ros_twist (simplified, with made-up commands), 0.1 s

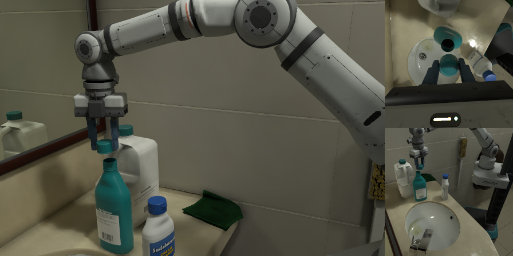R 526 473 298, 1 -1 -100, -40 -92 0, 38. Camera -281 557 572, 90 -34 -29, -36 -93 -1

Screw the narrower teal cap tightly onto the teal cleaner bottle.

twist: {linear: {x: 0.071, y: -0.033, z: -0.031}, angular: {x: 0.00, y: 0.00, z: 0.00}}
gripper: {position: 0.029}
